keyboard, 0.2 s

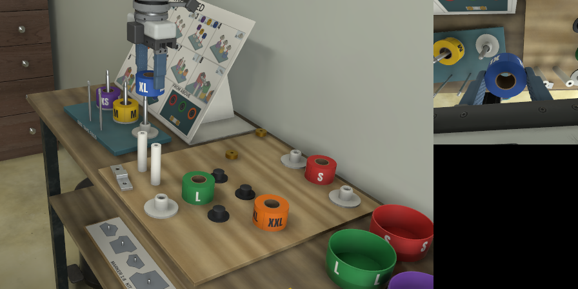R -110 338 950, 0 100 -1, 61 -1 -79, 56. Camera 1319, 3 45 89, 100 -7 0

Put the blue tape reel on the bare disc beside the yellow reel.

> a11 f4 w30 x7
